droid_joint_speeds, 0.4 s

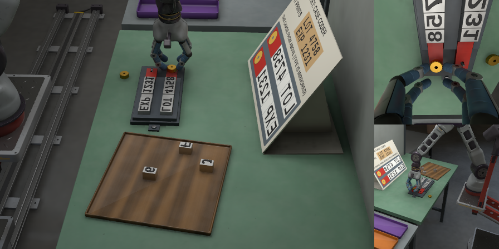R joints -27 28 116 13 33 -164, 738 254 43, 1 14 -99, -100 0 -1, 24, tips 18 -20 146, 18 20 147, -18 20 147, -18 -20 147. Torso joints 355. Camera 857 -1201 927, -4 80 -60, 100 5 -1

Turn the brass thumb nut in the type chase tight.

[-0.02, -0.02, 0.04, -0.14, -0.14, 1.12, 0.96, 0.000, 0.015, -0.007, 0.000, -0.025, -0.011, 0.000, -0.033, -0.012, 0.000, 0.027, -0.012, 0.000]
